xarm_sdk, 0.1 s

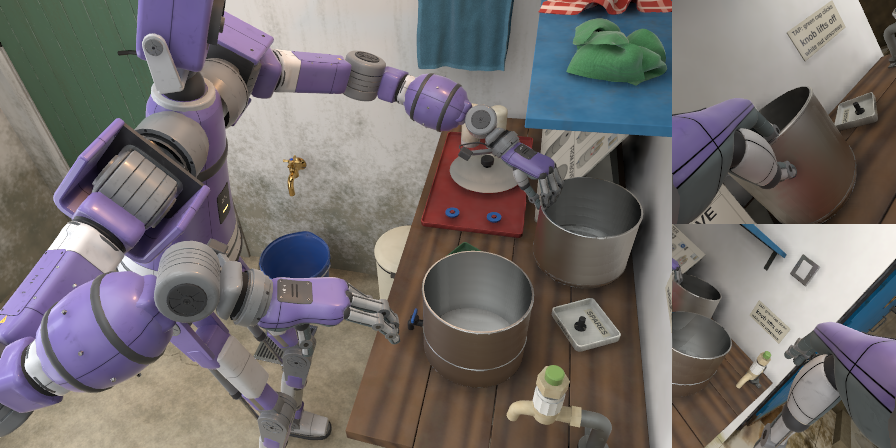R 379 -320 349, 29 10 -95, 90 30 31, 96, tips 15 -12 123, 21 106 124, 4 106 125, -13 107 122. L 655 245 120, 34 -21 -92, -78 48 -40, 0, tips 16 -42 124, 22 -53 125, 5 -51 125, -12 -54 121. Base. Camera 538 -721 921, -26 70 -66, 96 25 -12
right.set_servo_cartesian([379.2, -320.4, 349.4, 162.0, 0.0, 108.6])
right.set_gripper_position(850)
right.move_thumb(14.9, -12.0, 123.1)
right.move_index(21.1, 105.7, 124.2)
right.move_middle(4.0, 106.3, 125.3)
right.move_ring(-12.5, 106.7, 121.6)
left.set_servo_cartesian([654.9, 244.6, 120.3, -156.7, 0.1, -121.5])
left.set_gripper_position(0)
left.move_thumb(16.4, -41.7, 124.0)
left.move_index(21.8, -53.5, 124.6)
left.move_middle(5.5, -51.4, 125.4)
left.move_ring(-12.5, -54.5, 121.5)
base.move(0.0, 0.0, 0.0)

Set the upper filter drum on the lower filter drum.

right.set_servo_cartesian([378.9, -320.5, 349.8, 162.0, 0.0, 108.6])
left.set_servo_cartesian([655.2, 244.3, 136.3, -155.9, 0.2, -121.3])
left.move_thumb(21.2, -81.0, 100.2)
left.move_index(19.1, -32.5, 113.7)
left.move_middle(4.7, -39.0, 118.2)
left.move_ring(-11.7, -48.3, 118.9)
base.move(-0.2, 0.0, 0.0)
